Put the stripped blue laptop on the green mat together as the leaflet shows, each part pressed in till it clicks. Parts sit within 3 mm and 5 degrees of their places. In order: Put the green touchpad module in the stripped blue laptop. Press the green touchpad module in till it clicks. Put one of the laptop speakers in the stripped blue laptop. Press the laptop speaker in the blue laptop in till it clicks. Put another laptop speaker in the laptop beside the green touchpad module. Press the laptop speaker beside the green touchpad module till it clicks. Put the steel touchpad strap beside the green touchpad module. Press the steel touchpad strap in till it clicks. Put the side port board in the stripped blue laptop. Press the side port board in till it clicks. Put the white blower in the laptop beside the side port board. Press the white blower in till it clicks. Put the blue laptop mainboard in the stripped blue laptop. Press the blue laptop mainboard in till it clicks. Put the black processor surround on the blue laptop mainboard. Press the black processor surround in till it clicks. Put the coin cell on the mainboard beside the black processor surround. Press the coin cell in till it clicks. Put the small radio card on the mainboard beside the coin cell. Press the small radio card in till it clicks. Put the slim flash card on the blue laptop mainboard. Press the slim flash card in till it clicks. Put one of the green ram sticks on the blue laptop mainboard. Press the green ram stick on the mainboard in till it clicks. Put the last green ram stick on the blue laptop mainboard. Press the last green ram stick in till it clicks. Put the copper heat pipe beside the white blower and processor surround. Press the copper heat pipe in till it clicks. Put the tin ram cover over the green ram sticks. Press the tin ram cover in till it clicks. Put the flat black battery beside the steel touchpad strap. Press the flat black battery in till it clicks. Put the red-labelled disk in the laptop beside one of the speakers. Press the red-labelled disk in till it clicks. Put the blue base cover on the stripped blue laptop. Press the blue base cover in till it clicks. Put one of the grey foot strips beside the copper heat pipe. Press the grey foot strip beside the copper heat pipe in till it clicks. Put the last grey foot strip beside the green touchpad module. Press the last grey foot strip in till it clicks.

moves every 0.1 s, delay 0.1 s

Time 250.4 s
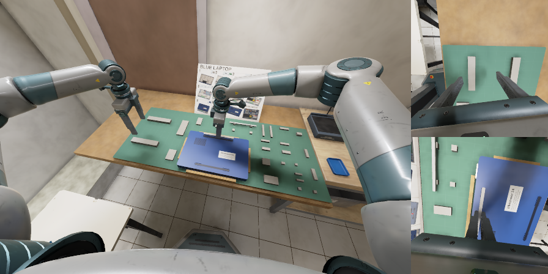C549 R517634368500600500478500402008e590541332 L416620374500600500505500600100e361547309

hold
hold
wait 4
R501501500
R500503500
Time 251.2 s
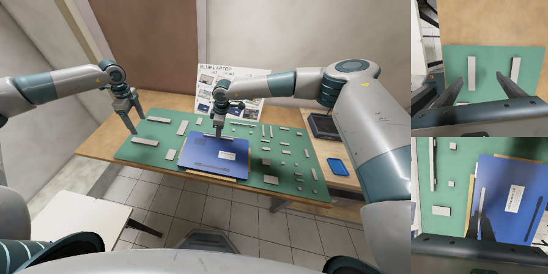C549 R517635368500600500478500402008e590542332 L416620374500600500505500600100e361547309

R500505500
R500505499
R501503499
R501502499
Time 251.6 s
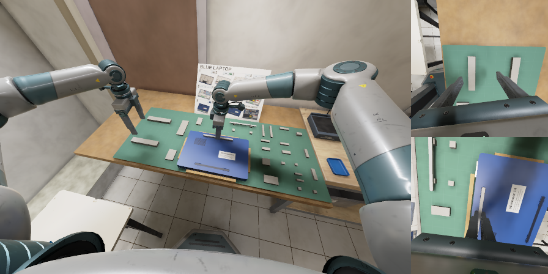C549 R517637369500600500478500402008e589543332 L416620374500600500505500600100e361547309

hold
R501500499500500500510
R501500499500500500504
R501499499
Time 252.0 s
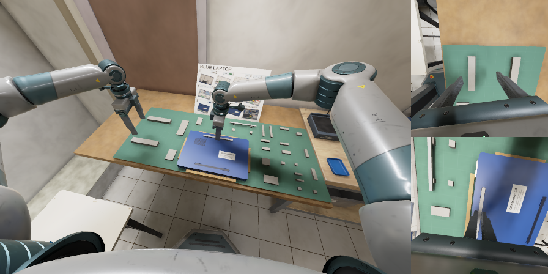C549 R517637369500600500478500402015e589543332 L416620374500600500505500600100e361547309

R501495499
R501491499
hold
hold
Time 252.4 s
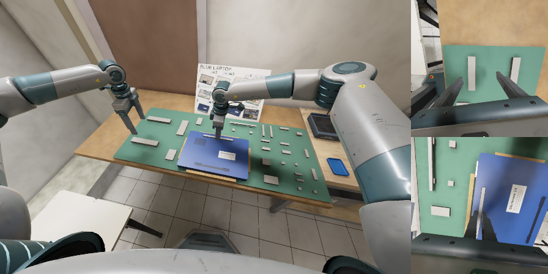C549 R517636369500600500478500402012e590542332 L416620374500600500505500600100e361547309

hold
R501498499500500500488
hold
R501499499
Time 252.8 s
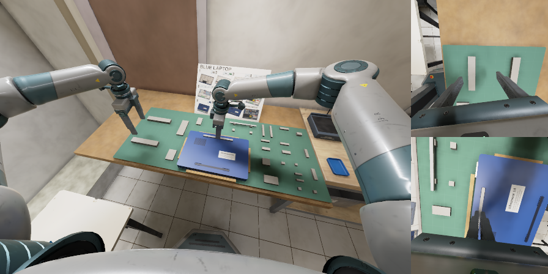C549 R517635369500600500478500402000e590542332 L416620374500600500505500600100e361547309

R500503498
R500507498
R501512499
R501514499
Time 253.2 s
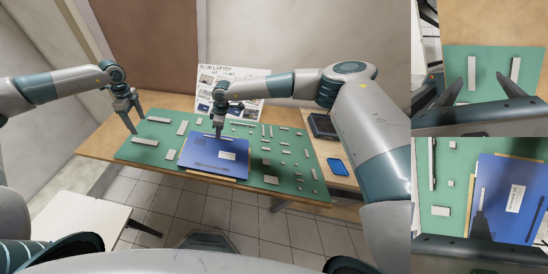C549 R517637369500600500478500402000e589543332 L416620374500600500505500600100e361547310

R501518499
R501521499
R501522499
hold
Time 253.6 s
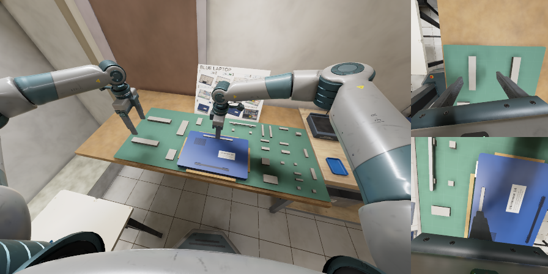C549 R516637370500600501478501402000e589544334 L416620375500600500505500600100e361547311

hold
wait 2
R501510499
R503498500
R509484505e507487497
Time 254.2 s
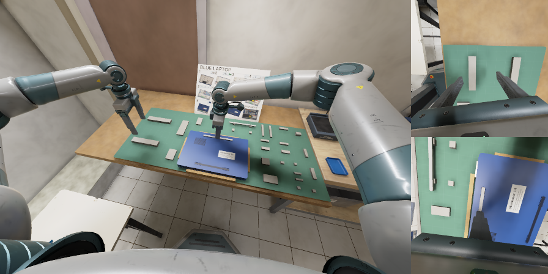C549 R517637370500600500478500402000e589544334 L416620375500600500505500600100e361547311

R518471512500500501510
R532466522501500501507
R543472529
R553484536500500500506
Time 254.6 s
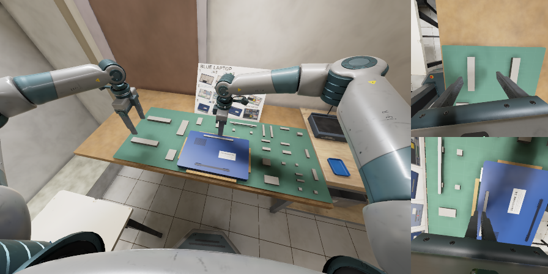C549 R523629373500600500478500402004e595538330 L416620374500600500505500600100e361546309

R556493540500500500510
R556498542
R555500540500500499505
R550502536
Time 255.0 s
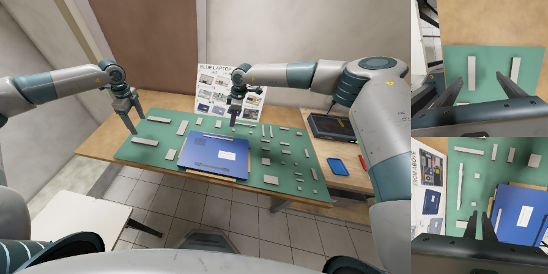C549 R540627387499600500478499402019e600540328 L416620374500600500505500600100e360547309

R544506531
R535513524501500500500
R526519517
R515521510
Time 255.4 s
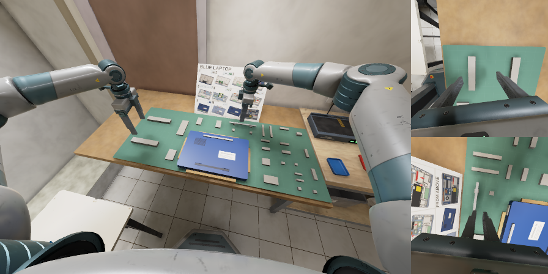C549 R554629397500600499478499402019e601544328 L416620374500600500505500600100e360547309

R508519504501500500503
R503512501
hold
hold
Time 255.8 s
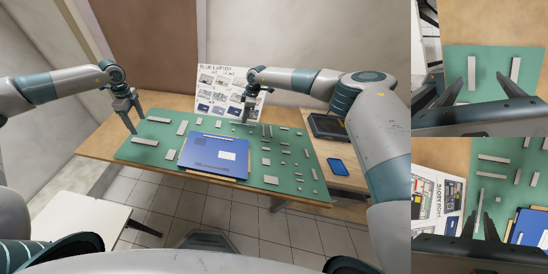C549 R556635399500600500478500402022e601547328 L416620374500600500505500600100e360547309

hold
hold
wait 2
R500506498
R500513498
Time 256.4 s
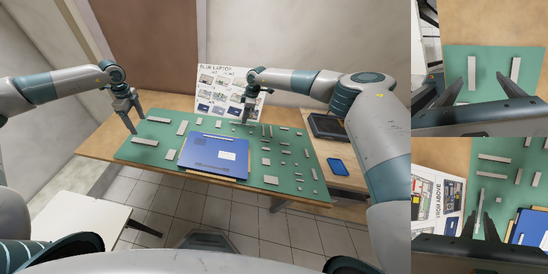C549 R556636399500600500478500402022e601548328 L416620374500600500505500600100e360547309

R500517499
R501515499
R501509499
hold
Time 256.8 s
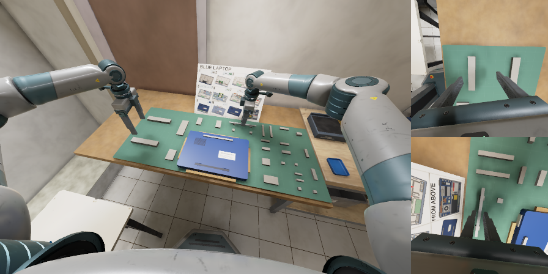C549 R556641399500600500478500402022e600551328 L416620374500600500505500600100e360547309

R500501499
R500500499500499500486
hold
hold
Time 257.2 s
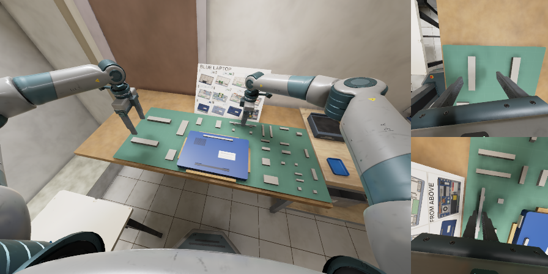C549 R556641399500600500479500402008e600551329 L416620374500600500505500600100e360547309

R501499498500500500500
R501497498
R501487498500500500497
R500475497
R494465489e503478499
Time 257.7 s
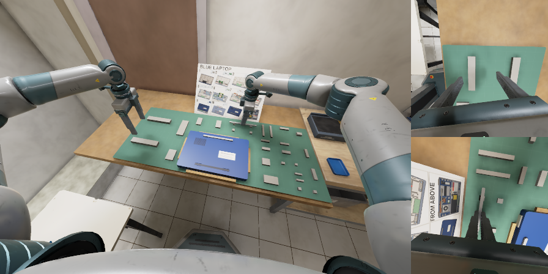C549 R556638399500600500479500402007e601549328 L416620374500600500505500600100e360547309

R487461478
R477467463
R469477451
R464488443
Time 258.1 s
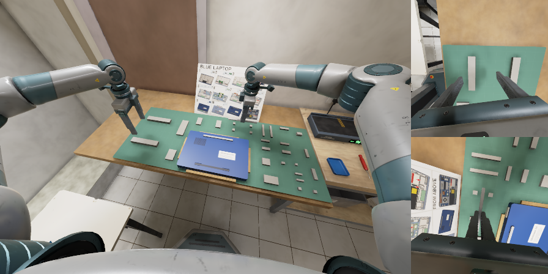C549 R551628392500600501479500402007e604542327 L416620374500600500505500600100e360547309

R462494439
R461497438499501500500
R460499437e496491501
R460499438e489491504
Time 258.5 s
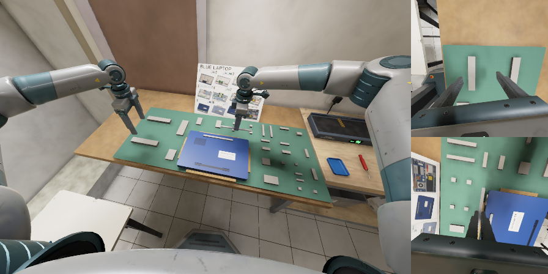C549 R537626370500600501478501402007e606536325 L416620374500600500505500600100e360547309

R460499438
R460499437 L501499499
R461499438
R461499439
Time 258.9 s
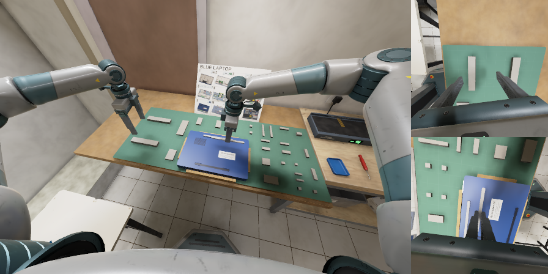C549 R524626351500600500478501402007e602534327 L416620374500600500505500600100e361547309

R462500440e473495510
R465502444e468499511
R469506450e471501510
R476513461
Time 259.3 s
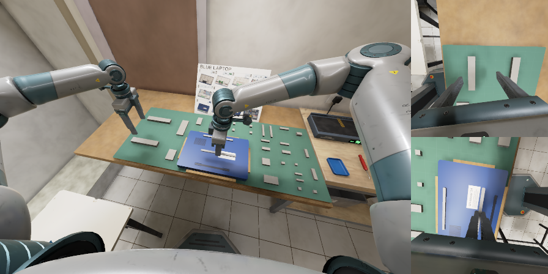C549 R512627333500600500478500402007e592533330 L416620374500600500505500600100e361547310

R483519472
R491520483
R496519491
hold
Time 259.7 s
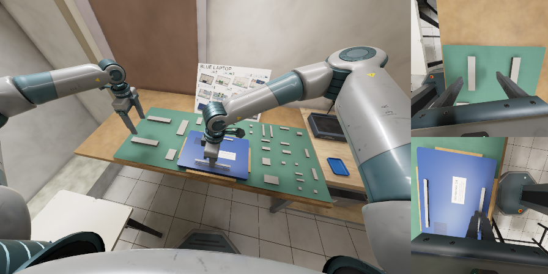C549 R507633326500600500478500402007e587536332 L416620374500600500505500600100e361546310

R500506498
hold
hold
R501500499
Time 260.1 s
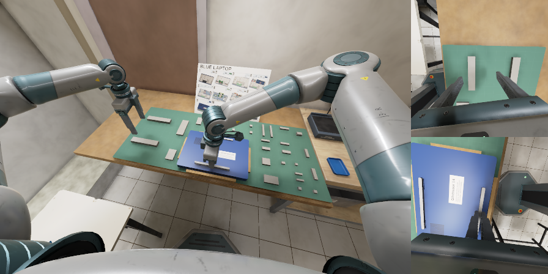C549 R507634326500600500478500402007e587538333 L416620374500600500505500600100e361546310

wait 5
R501501499
R501503499
R501505499
R501505499
